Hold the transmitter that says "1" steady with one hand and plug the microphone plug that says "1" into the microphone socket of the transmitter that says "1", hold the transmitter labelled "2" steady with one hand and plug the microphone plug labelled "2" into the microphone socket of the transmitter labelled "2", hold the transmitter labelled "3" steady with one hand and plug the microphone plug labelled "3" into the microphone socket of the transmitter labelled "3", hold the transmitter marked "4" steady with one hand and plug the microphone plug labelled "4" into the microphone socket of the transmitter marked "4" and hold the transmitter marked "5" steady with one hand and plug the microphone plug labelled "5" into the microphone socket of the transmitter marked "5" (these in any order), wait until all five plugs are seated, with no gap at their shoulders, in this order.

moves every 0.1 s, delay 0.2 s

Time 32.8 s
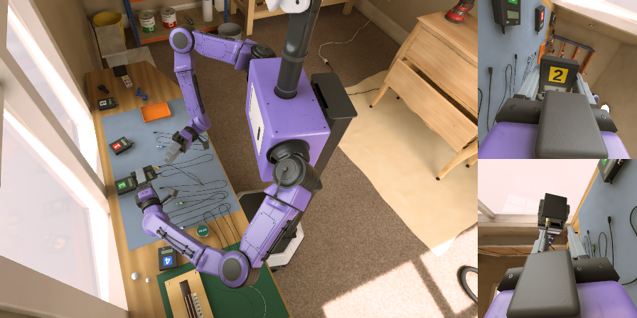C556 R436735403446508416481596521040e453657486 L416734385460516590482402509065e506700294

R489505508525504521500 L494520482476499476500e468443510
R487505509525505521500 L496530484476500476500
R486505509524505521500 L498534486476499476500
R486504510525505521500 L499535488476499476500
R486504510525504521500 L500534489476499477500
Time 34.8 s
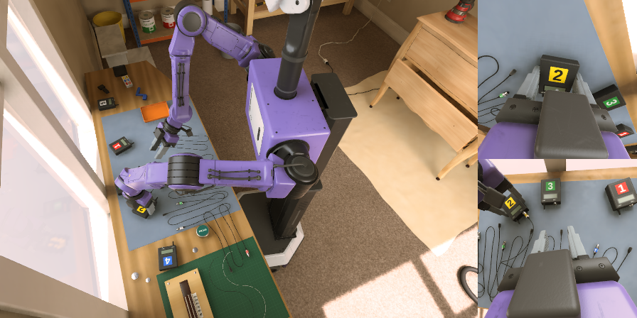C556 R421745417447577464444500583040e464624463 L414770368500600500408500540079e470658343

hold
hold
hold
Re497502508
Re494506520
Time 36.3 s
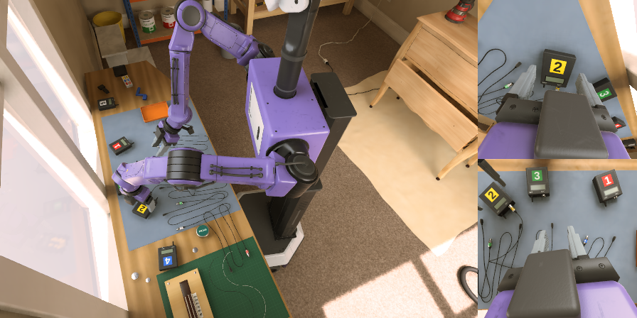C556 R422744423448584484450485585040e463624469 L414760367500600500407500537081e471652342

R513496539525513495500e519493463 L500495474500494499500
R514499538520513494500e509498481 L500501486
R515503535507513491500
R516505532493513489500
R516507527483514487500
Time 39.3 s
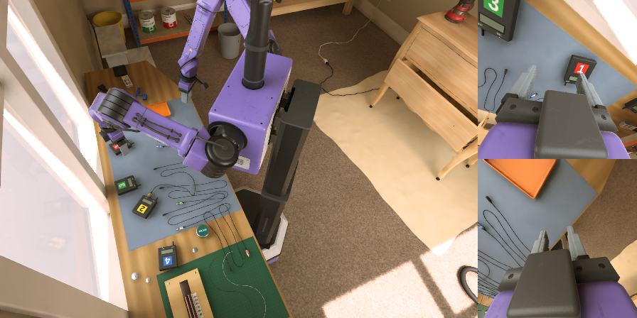C556 R445746503484599506533500594040e489618515 L380753432500600499430501571081e423644382

R500499498
hold
hold
L500500500
hold
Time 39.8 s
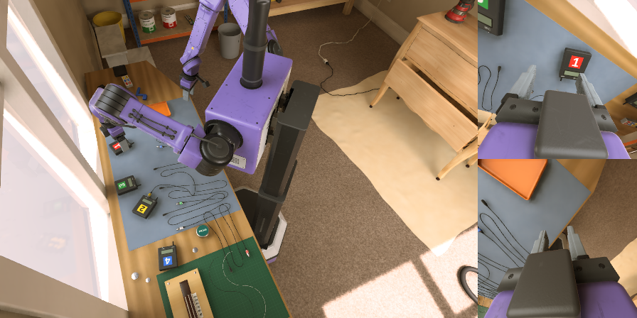C556 R446746505484599506536500593040e492618517 L379753435500600500432500573081e420644387

hold
hold
hold
hold
hold
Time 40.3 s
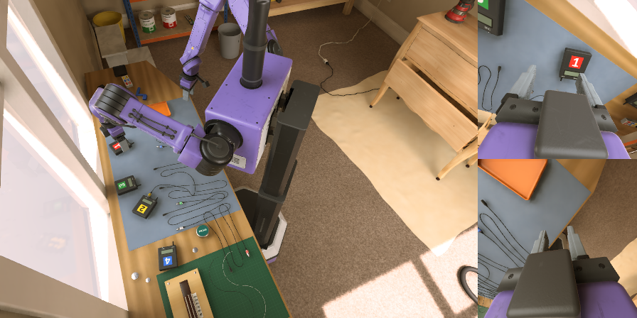C556 R446746505484599506536500593040e492618517 L379753435500600500432500573081e420644387

hold
hold
L495504506
L489510513
L482520521
L479528524500501500500
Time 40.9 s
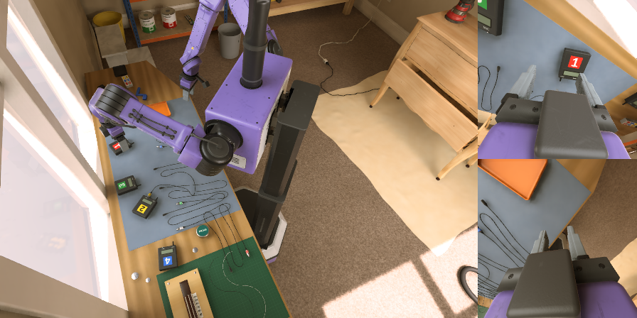C556 R446746505484599506536500593040e492618517 L378753436500600500432500573081e420644387

L483534518
L491535510
L497529503
L499521501
L500511500
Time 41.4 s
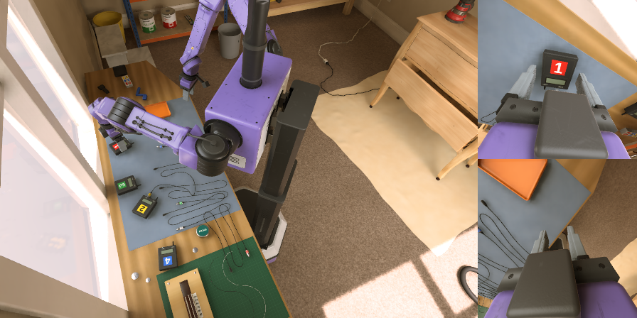C556 R446746505484599506536500593040e492618517 L372766444501600499432501574081e420663394

hold
hold
hold
L500500500500500501460
L500500500500500500460
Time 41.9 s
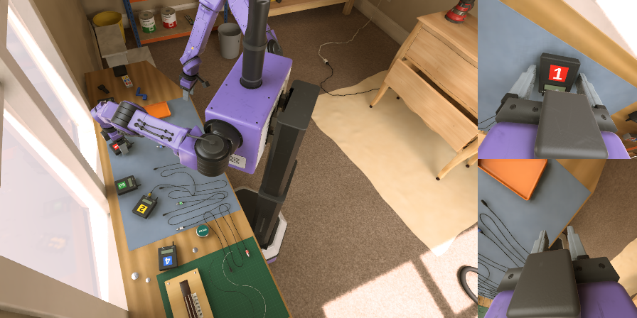C556 R446746505484599506536500593040e492618517 L372770444500600500432501574081e421668396

L500500500500500500460
L500500500501500500490
L500500500500500500490
L500500500500500500490
R499500498500499500500 L500499500
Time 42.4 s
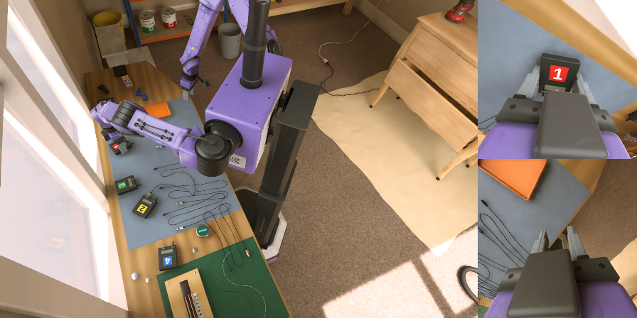C556 R446746505484599506536500593040e492618517 L372770444500600500432500574064e421667395

R494503487500495500500 L501493501
R488507473500490500500 L503486502
R483510459500487500500 L506478503
R479511451500486500500 L509473502501502499500
R477512447500486500500e469514473 L512470501501511498500e496471489
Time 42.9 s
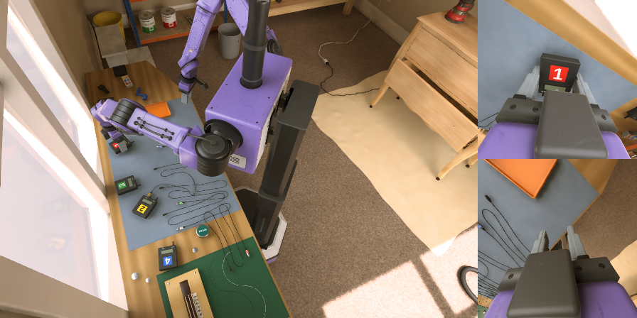C556 R443748499484599505529500596040e489619515 L372768444500600500432500574064e421665395

R477513446500485501500e469515471 L514469500502520496500
R477513446499485501500e471517471 L517471498502527495500
R478512447499485501500 L520472496502529494500
R481510454499485500500 L523474494502530494500
R485508463500486500500 L524476492502531493500
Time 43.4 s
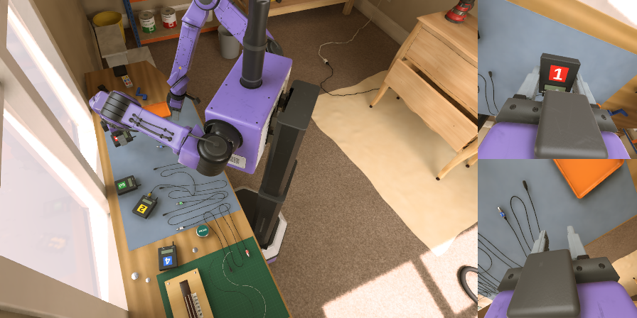C556 R433753476483599502507500600040e475626504 L378755444504600502452500587064e419653391

R491505478 L526479490501531493500
R495502490500496501500 L528482489500530493500
L531488488500530494500
L532493488499530493500e498495486
L531500487498530493500e497501489
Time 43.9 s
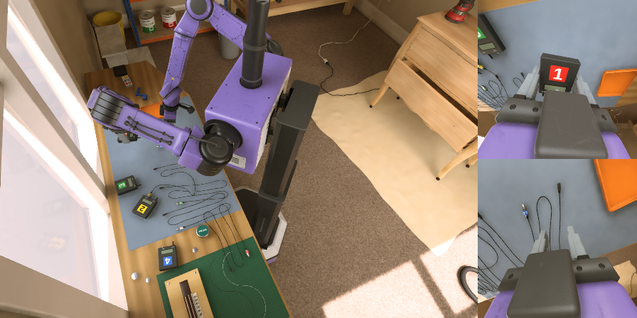C556 R428756464483599499492500600040e469632498 L389746441514599500495501600064e419645382

L527503489498530493500
L522505490498530494500
L518504492499528494500
R501500500 L511502495499520496500
hold
